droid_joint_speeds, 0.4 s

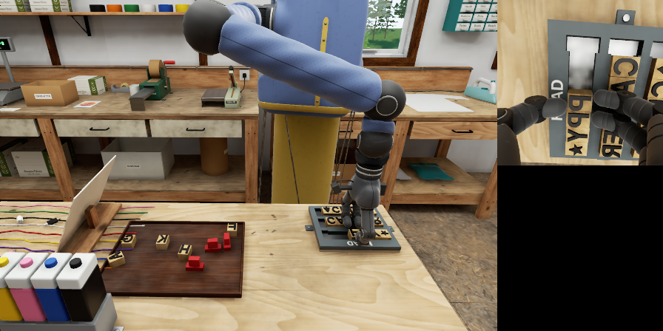R joints 92 -1 -110 93 -71 1 -10, 654 204 30, -1 -1 -100, -97 -24 1, 32, tips 0 -28 159, 15 26 160, -15 26 160. Torso joints 721. Base. Camera 1360 93 554, -87 -23 -44, -25 97 0

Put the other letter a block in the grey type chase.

[0.15, 0.04, -0.07, 0.08, 0.08, 0.12, 0.33, 0.84, 0.000, 0.012, 0.000, 0.000, -0.009, 0.000, 0.000, -0.009, 0.000, 0.006, 0.000, 0.000, 0.000]
